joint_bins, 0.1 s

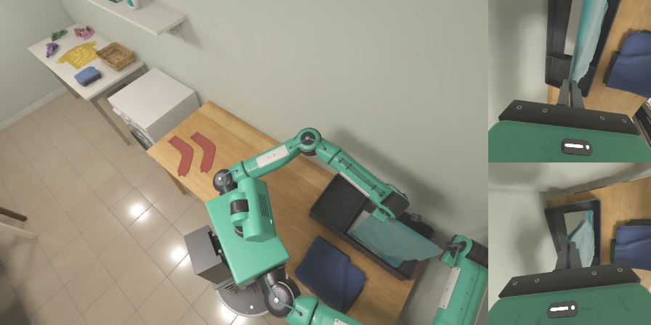R joints 113 53 -104 82 -79 77 -86, 711 -373 424, 31 14 -94, -86 -39 -34, 4. L joints 113 -6 -98 72 96 -91 10, 610 -144 429, 31 14 -94, -86 -38 -34, 4. Torso joints 717. Base. Camera 11 -258 1415, 16 51 -84, 91 -42 -8

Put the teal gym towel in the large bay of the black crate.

126 126 128 126 127 124 128 3 128 128 124 127 127 131 126 3 128 128 128 128
